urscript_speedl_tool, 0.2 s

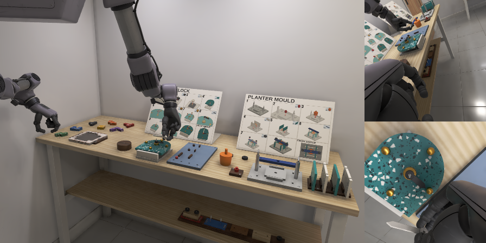R -70 397 1103, -17 45 -88, 30 87 39, 8, tips 15 36 124, 21 57 126, 5 60 125, -12 43 55, -28 40 51. L -596 396 1105, 6 99 -14, -99 4 -10, 14, tips 15 -26 109, 23 -67 110, 5 -43 74, -11 -40 66, -27 -38 59. Base. Camera 511, 1 28 96, 100 -2 0

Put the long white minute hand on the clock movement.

speedl(in_tool([0.016, -0.004, -0.024, -0.08, 0.33, 0.63]), a=5) # right
rq_move(255) # right
set_thumb([0.000, 0.000, 0.000]) # right
set_index([0.000, 0.000, 0.000]) # right
set_middle([0.000, 0.000, 0.000]) # right
set_ring([0.000, 0.000, 0.000]) # right
set_little([0.000, 0.000, 0.000]) # right
speedl(in_tool([0.000, 0.000, 0.000, 0.00, 0.00, 0.00]), a=5) # left
rq_move(218) # left
set_thumb([0.000, 0.000, 0.000]) # left
set_index([0.000, 0.000, 0.000]) # left
set_middle([0.000, 0.000, 0.000]) # left
set_ring([0.000, 0.000, 0.000]) # left
set_little([0.000, 0.000, 0.000]) # left
set_base([0.000, 0.000, 0.00])
